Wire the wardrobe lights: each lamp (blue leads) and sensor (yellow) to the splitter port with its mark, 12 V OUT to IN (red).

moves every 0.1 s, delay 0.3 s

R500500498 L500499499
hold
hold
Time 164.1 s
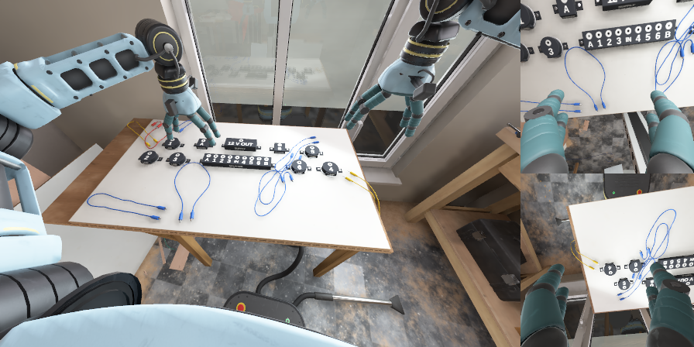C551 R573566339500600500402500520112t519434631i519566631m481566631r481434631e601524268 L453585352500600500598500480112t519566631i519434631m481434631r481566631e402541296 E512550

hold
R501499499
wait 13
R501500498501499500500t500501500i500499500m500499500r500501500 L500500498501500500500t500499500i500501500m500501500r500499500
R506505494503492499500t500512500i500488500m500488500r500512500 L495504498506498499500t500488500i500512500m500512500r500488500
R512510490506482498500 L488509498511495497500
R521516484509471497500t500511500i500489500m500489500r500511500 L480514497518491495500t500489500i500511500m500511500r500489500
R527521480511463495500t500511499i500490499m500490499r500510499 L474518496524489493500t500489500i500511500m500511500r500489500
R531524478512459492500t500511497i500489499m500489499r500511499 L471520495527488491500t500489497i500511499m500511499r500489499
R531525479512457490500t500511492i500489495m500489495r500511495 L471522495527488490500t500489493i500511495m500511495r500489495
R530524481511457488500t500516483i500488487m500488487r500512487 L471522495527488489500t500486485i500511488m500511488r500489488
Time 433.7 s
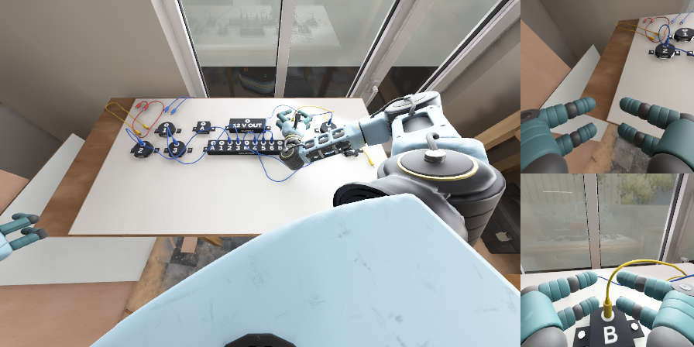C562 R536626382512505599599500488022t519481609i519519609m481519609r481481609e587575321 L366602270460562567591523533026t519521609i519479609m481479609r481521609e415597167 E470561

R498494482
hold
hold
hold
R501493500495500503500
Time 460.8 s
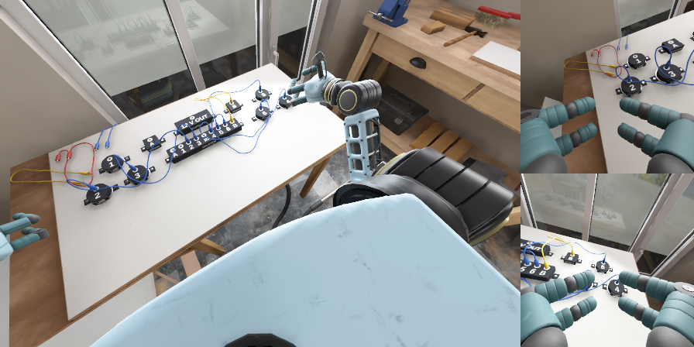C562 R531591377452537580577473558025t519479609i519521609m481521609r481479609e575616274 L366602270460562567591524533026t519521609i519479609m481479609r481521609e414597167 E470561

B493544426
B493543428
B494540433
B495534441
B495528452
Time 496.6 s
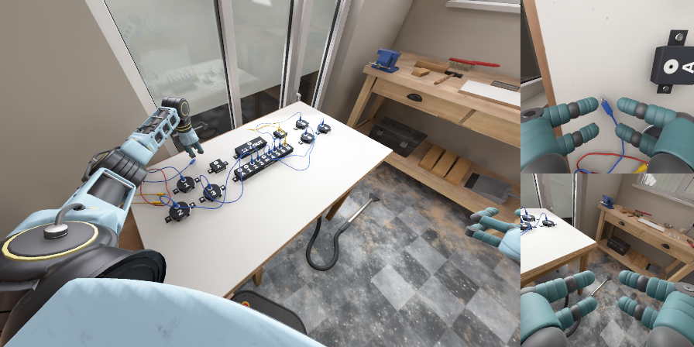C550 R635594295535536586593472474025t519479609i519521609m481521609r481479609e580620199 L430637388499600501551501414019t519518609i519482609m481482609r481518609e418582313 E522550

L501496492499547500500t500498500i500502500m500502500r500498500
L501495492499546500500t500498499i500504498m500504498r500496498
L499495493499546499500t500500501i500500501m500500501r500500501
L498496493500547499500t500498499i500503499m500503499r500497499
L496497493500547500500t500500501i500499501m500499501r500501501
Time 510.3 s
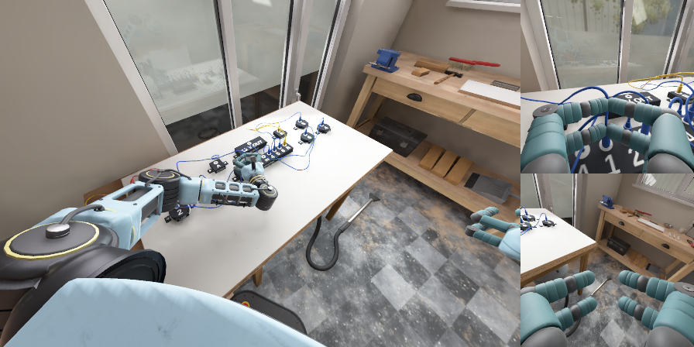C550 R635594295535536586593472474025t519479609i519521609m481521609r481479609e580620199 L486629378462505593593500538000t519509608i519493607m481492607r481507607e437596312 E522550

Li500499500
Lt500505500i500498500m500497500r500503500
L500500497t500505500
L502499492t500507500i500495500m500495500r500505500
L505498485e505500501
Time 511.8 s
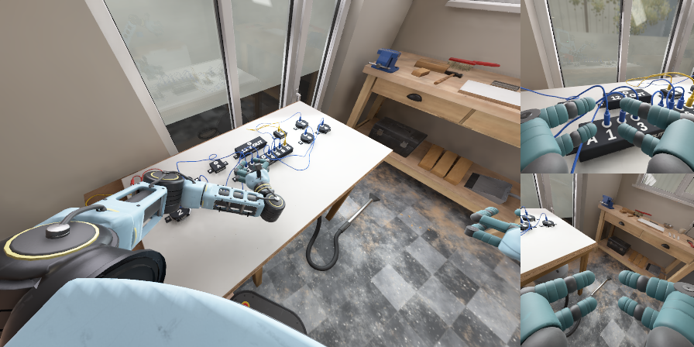C550 R635594295535536586593472474025t519479609i519521609m481521609r481479609e580620199 L490626366462505592592500538026t519521609i519479610m481479609r481521609e439597312 E522550

L481463492486496474500
L462474491484494471500
L445489491483492471500t500495500i500505500m500505500r500495500
L435500494483490471500
L433504497483489472500t500497500i500503500m500502500r500497500
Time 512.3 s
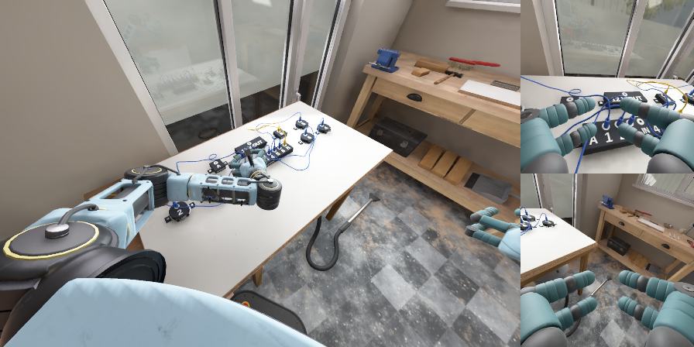C550 R635594295535536586593472474025t519479609i519521609m481521609r481479609e580620199 L486615364464528589589482542026t519521609i519479610m481479609r481521609e431593313 E522550

L432506497482487473500t500496498i500506497m500506497r500494497
L430506495481486474500t500499500i500501500m500501500r500499500
L430505491480485475500t500497498i500505497m500505497r500495497
L430505487480484476500t500500501i500499501m500499501r500501501
L431505482479482478500
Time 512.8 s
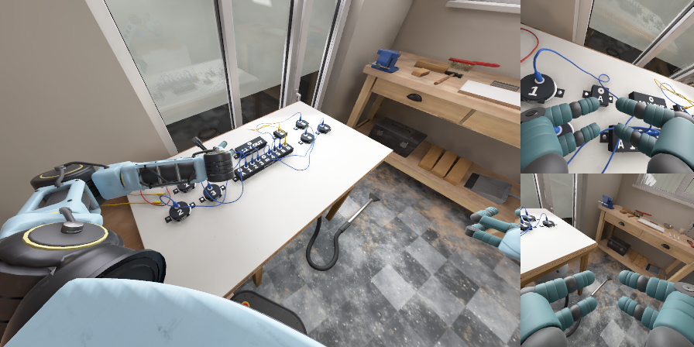C550 R635594295535536586593472474025t519479609i519521609m481521609r481479609e580620199 L459616361472564571568460562015t519516608i519485608m481485608r481515608e403581302 E522550

L431504478479481479500e486427451
L432504477478480480500
L432504480478479481500
L432507483477478482500
L435513485478480485500
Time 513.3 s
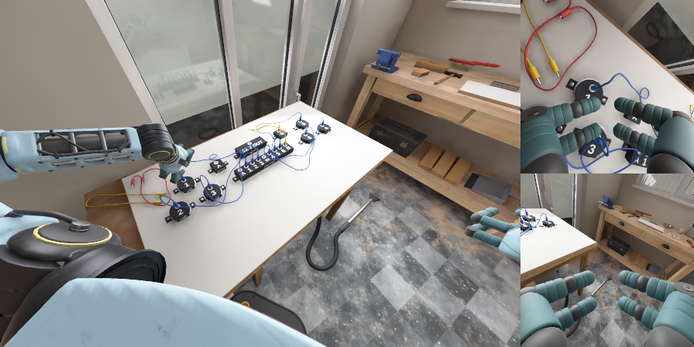C550 R635594295535536586593472474025t519479609i519521609m481521609r481479609e581620199 L429619352484589542535465587014t519515609i519485609m481485609r481515609e386545282 E522550

L447530489484486489500
L462547492490492495500
L475550495
L484541496
L492525498
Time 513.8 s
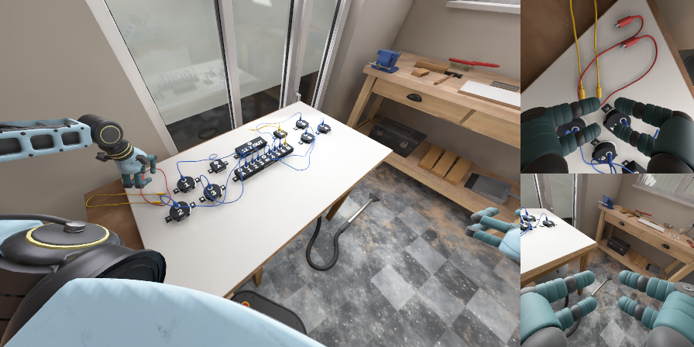C550 R636594295535536586593472474025t519479609i519521609m481521609r481479609e581620199 L402626344500599511502489599014t519515609i519485609m481485609r481516609e386536272 E522550

hold
hold
hold
L499501501
hold
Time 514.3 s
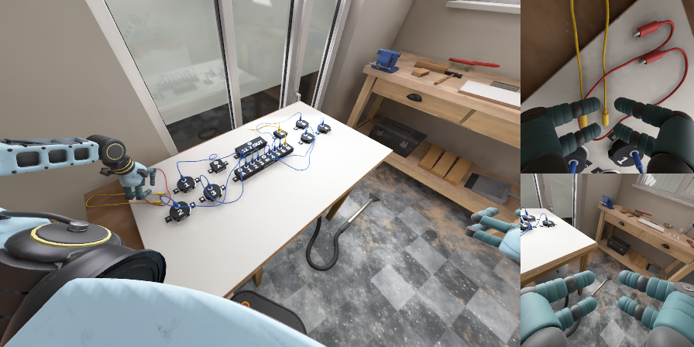C550 R636594295535536586593472474025t519479609i519521609m481521609r481479609e581620199 L397639343500600509500491600014t519515609i519485609m481485609r481516609e385541276 E522550

hold
hold
hold
L500502502
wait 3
L500506501500499499500t500496500i500504500m500504500r500496500
L501512501t500496498i500506497m500505497r500495497
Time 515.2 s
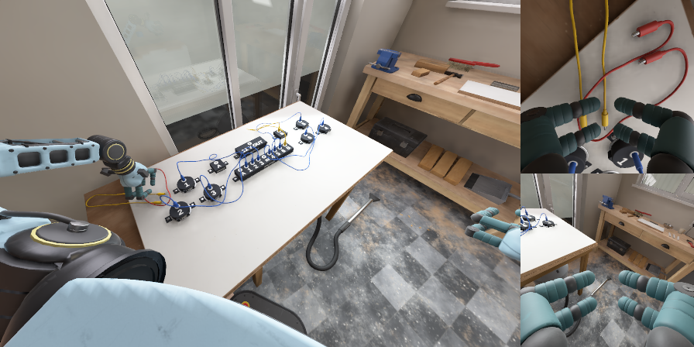C550 R636594295535536586593472474025t519479609i519521609m481521609r481479609e581620199 L397639343499600509501491600014t519515609i519485609m481485609r481516609e385542277 E522550

L501517501500499500500t500497500i500504500m500504500r500496500
L500519501t500496497i500507496m500506496r500494496
L500519501t500500501i500499501m500499501r500501501
L499517501t500500501i500499501m500499501r500501501
L500514501
L499511501
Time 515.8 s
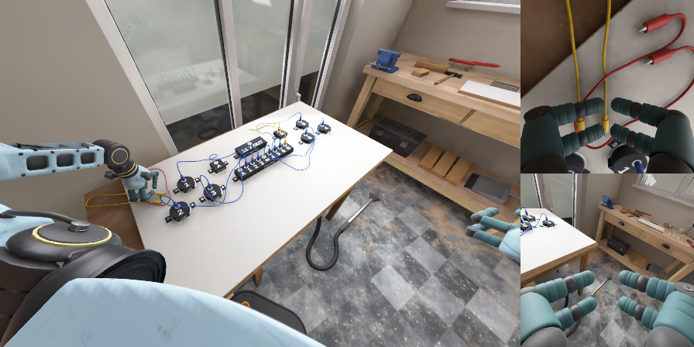C550 R636594295535536586593472474025t519479609i519521609m481521609r481479609e581620199 L397645343500600509499491600003t519510607i519491607m481490607r481510607e385545279 E522550

L499510500m500500501r500500501
L499510500
hold
Li500499502
Lt500495501i500503502m500503502r500495501
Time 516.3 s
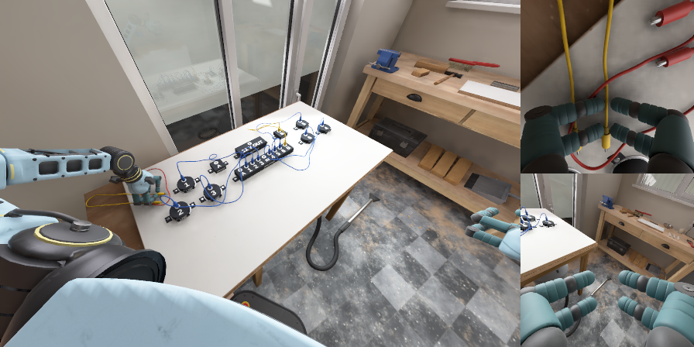C550 R636594295535536586593472474025t519479609i519521609m481521609r481479609e581620199 L397650343500600509499491600005t519511609i519490608m481489608r481512609e386547281 E522550

hold
Li500504502m500503502
L499507501t500495500i500504501m500498501r500501500
Lt500495500i500505501
Lt500495500
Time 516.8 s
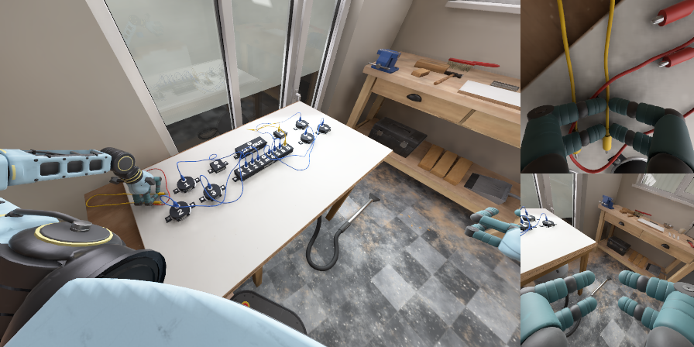C550 R635594296535536586593473474025t519479609i519521609m481521609r481479609e580620199 L397650343499600509499491600000t519508609i519492608m481491608r481509609e385547281 E522550

Lt500497497i500504497m500504498r500495497
Lt500492493i500512491m500512492r500487491
Lt500488488i500518483m500518485r500481484
Lt500487488i500519482m500518484r500481482
L500505500i500518483m500517485r500482484
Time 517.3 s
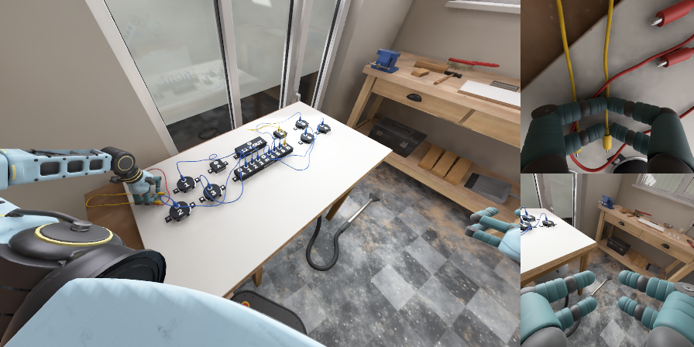C550 R635594296535536586593473474025t519479609i519521609m481521609r481479609e580620200 L397650344499600509499491600000t519506610i519493609m481490608r481510609e385547281 E522550

L500503500t500489490i500516486m500514488r500485487
L500501500t500490492i500515488m500512491r500488491
L500500501t500491493i500512490m500510493r500490493
L500498501t500493495i500510493m500507495r500493495
L500495501t500495496i500507495m500505497r500495497
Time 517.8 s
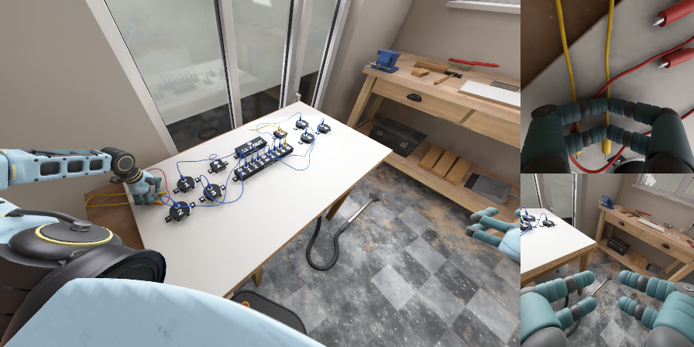C550 R635594295535536586593472474025t519479609i519521609m481521609r481479609e580620199 L397650343499600509499491600000t519506608i519494608m481494606r481505606e385547281 E522550

L499490501t500496497i500506496m500504498r500496498
L499484501r500496497
L500480501t500495496i500507495m500505496r500495496
L500477501t500494496i500508495m500506496r500494496
L500481501i500509494m500506495r500494495
